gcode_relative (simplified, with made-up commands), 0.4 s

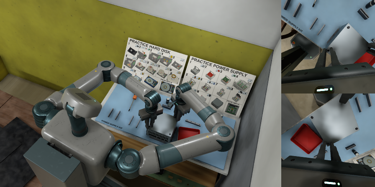R 577 -263 109, 0 0 -100, 51 86 0, 18. L 439 -149 109, 0 0 -100, 82 -58 0, 18. Base. Camera -365 -507 1496, 55 29 -78, 51 -86 4

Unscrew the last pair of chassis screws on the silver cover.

T1 G91 G1 X-1.2 Y-0.2 Z14.3
T2 G91 G1 X1.9 Y1.1 Z20.2 A0.1 B0.1 C-4.0 S23.8
